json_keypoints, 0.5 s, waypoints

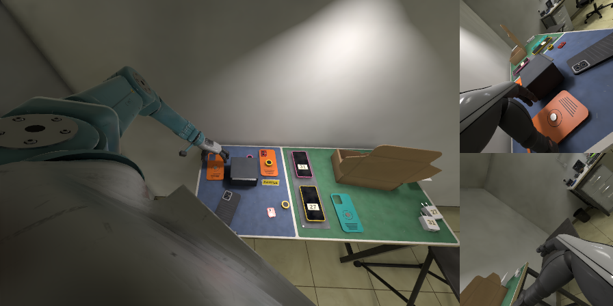R 203 -507 103, 81 57 11, 58 -81 -11, 96, tips 15 -12 123, 21 106 124, 4 106 125. L 394 428 50, 2 -1 -100, -67 74 -2, 86, tips 15 4 124, 21 -97 126, 4 -98 125. Base. Head 42 52. Camera 81 50 729, 46 41 -79, 67 -74 0
{"right": {"points": [105.1, -575.8, 89.7, 169.2, -460.6, 109.7, 236.5, -554.3, 96.8], "thumb": [15.0, -12.0, 123.1], "index": [21.2, 105.6, 124.3], "middle": [4.0, 106.3, 125.3]}, "left": {"points": [391.2, 428.5, 169.6, 358.2, 467.1, 48.7, 429.0, 388.0, 50.7], "thumb": [15.3, 3.7, 124.1], "index": [21.0, -97.2, 125.6], "middle": [3.7, -97.6, 124.8]}, "base": [0.0, 0.0, 0.000], "head": [0.732, 0.909]}

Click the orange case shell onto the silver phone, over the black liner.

{"right": {"points": [103.9, -576.8, 89.2, 168.0, -461.7, 109.3, 235.3, -555.3, 96.5]}, "left": {"points": [392.1, 430.2, 157.9, 358.4, 468.8, 37.0, 430.4, 390.2, 38.8], "thumb": [15.1, 3.8, 124.1], "index": [20.3, -97.5, 124.8]}, "base": [0.2, -0.4, 0.000]}
